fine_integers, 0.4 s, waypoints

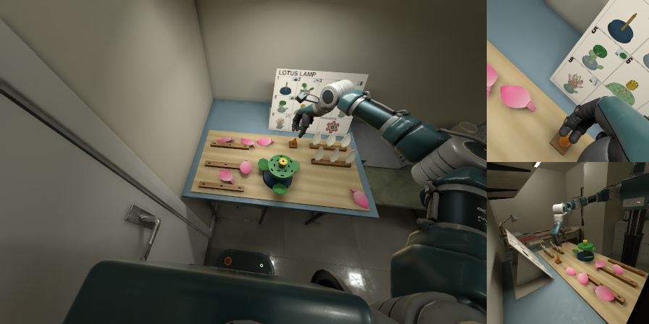R 633 -175 158, -31 9 -95, 93 22 -28, 38, tips 15 20 125, 24 73 126, 6 73 126, -10 40 66, -22 40 59. Base. Head 7 58. Camera 124 4 684, 53 6 -85, 11 -99 0
63336,-17539,15835,-17799,-22043,1751,3791,1507,2033,12469,2426,7312,12559,609,7335,12575,-996,4039,6583,-2169,3955,5908,0,0,0,1142,10079

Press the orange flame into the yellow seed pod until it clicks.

67333,-19314,8976,-15652,-27312,121,3783,1456,2067,12493,2426,7327,12562,607,7338,12572,-1018,4008,6516,-2145,3950,5875,12,1,1,1142,10079
